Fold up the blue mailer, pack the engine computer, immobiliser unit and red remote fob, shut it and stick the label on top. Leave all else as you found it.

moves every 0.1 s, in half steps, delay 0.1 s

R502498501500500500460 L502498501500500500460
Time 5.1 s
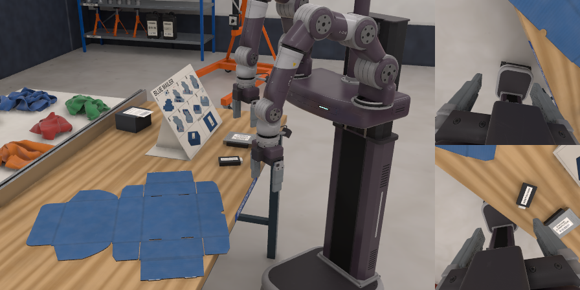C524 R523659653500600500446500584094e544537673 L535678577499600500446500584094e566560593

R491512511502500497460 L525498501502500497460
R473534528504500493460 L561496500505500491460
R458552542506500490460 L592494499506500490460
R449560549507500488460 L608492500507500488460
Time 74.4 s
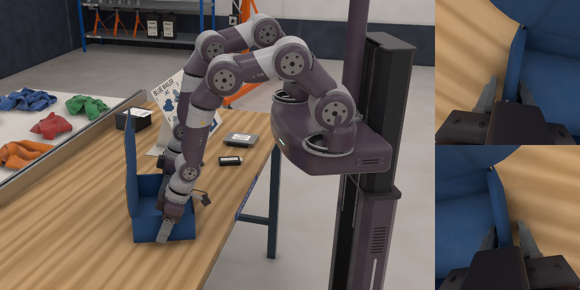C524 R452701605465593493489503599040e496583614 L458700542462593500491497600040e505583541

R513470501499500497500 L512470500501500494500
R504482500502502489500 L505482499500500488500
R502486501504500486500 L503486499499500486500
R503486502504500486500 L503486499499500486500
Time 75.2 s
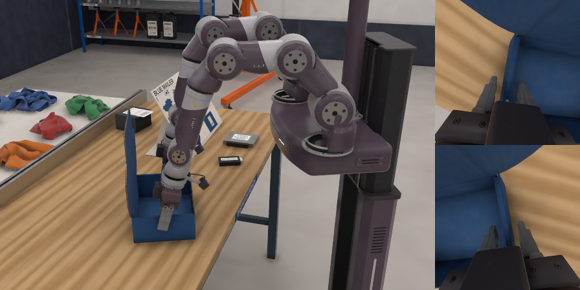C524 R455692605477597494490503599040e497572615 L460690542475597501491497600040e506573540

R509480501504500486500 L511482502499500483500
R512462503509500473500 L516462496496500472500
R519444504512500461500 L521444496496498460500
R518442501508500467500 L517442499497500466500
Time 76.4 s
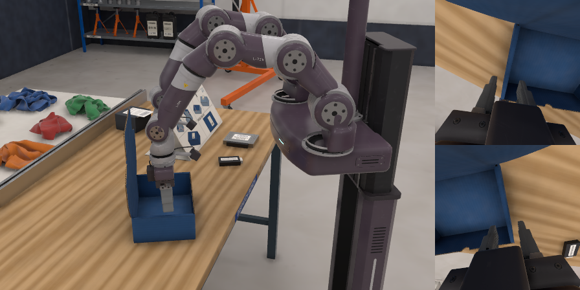C524 R459678605506600502490499599040e497564614 L465677543505600499490501599040e506565540

L506496501
L506496501
hold
Re481484493 L503498499e477486500
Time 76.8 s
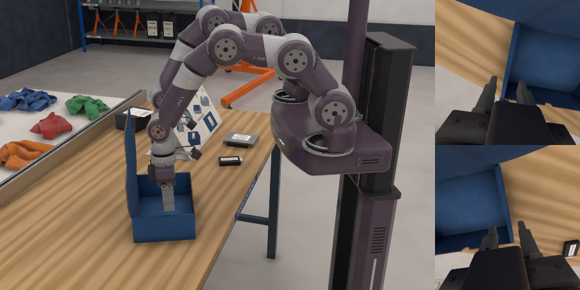C524 R460678605506600502490499599040e497564614 L466676543504600499490501599040e506565541

Re481484493 Le462478501
R500498500
hold
R504498505 L503498507500498500460
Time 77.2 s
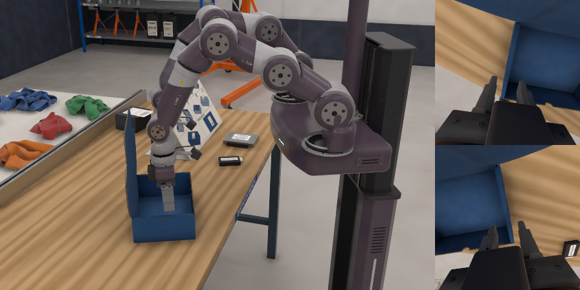C524 R459678605506600502490499599040e497564614 L466676543505600499490501599040e502561541

R506502520499496502500 L507496530499494502500
R506506536500490504460 L512498557501490503500
R509508547500488504500 L518498586501490503500
R508508552498488503500 L522498602501490503500
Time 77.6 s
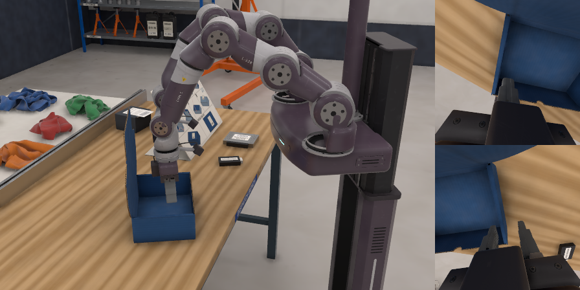C524 R460679610504600502485499599040e497564617 L467676551504600499485501599000e503561545

R510508557499488502500 L523496608500488504500
R509508559501488503500 L523496608500488504500
R510510560501488503500 L524496611501488503500
R509510559500488504500 L524498611501488503500
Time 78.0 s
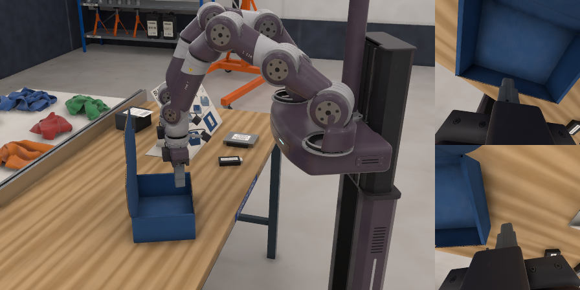C524 R462681623502600501477500597000e497563624 L472676574501600498477502597000e506560559

R509508555500490504500 L522498607501488503500
R508508549501490503500 L521498600502488504500
R506508544501488503500 L518496581502488504500
R506506536501488503500 L514496562502490504500
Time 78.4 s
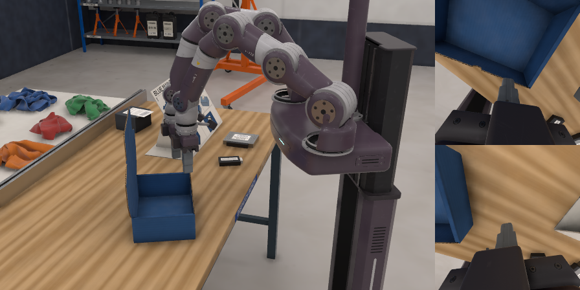C524 R463684634500600500469500595000e497564632 L477676596499600498468501595000e511563573

R505502519 L508498533502494501500
hold
hold
hold
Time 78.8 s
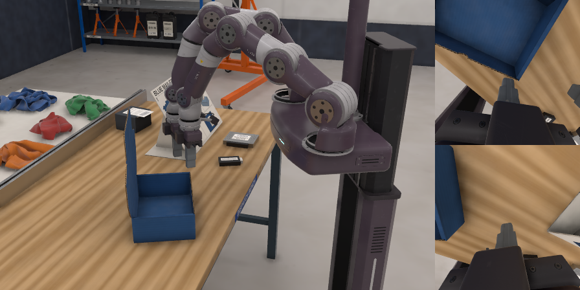C524 R463684638499600500465500594000e497565635 L478676602498600499465501593000e514564578

hold
hold
B500499497
B500496488
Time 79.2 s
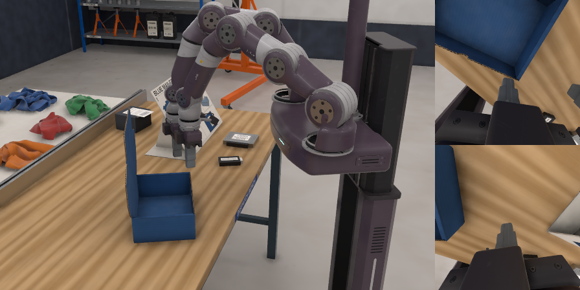C524 R463684638499600500465500594000e497565635 L478676602498600499465500594000e513564578

R503498499 B501491475
B501487462
B501483451
B501479441
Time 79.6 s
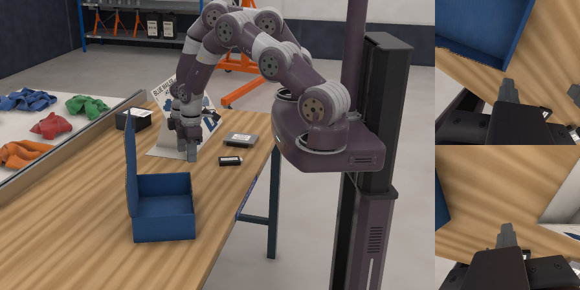C524 R467684652499600500473499596000e500565644 L479676614498600499473500596000e512564585

B502476433
B501475427
B501473423
B501473421
